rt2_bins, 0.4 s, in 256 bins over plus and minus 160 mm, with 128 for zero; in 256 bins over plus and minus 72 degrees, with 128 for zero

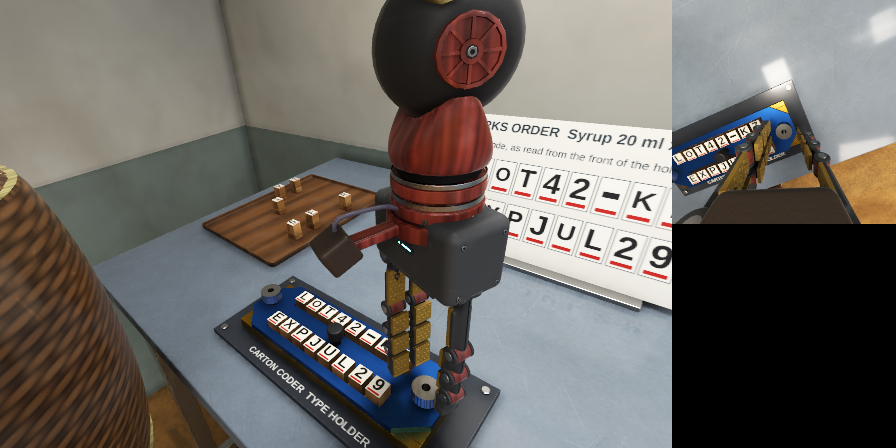R 216 -431 74, 0 0 -100, -70 -71 0, 42. Base. Camera -24 -451 370, 81 33 -49, 32 -94 -9

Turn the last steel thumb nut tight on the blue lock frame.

0 128 128 181 128 128 128 173 128 128 128
